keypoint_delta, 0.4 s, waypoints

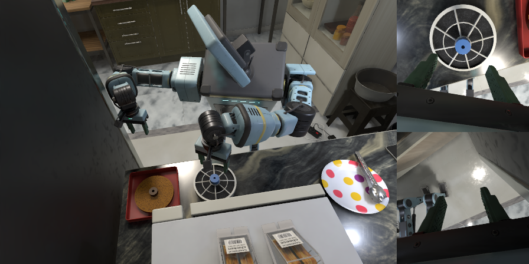R -327 741 670, 0 100 0, -98 0 18, 56. L 0 688 440, 0 100 1, -90 0 44, 80. Base. Camera 1703, -6 75 66, 100 8 0

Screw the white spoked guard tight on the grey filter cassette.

done
